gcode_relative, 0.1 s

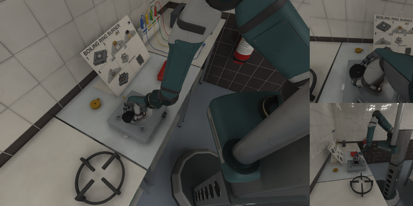R 191 508 113, -32 47 -82, 83 57 0, 33, tips 15 14 124, 15 78 125, 7 44 63. Base. Camera -167 387 705, 58 0 -81, -4 -100 -3

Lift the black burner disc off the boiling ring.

G91 G1 X-0.2 Y1.0 Z-13.5 A0.0 B0.0 C0.0 S17.3
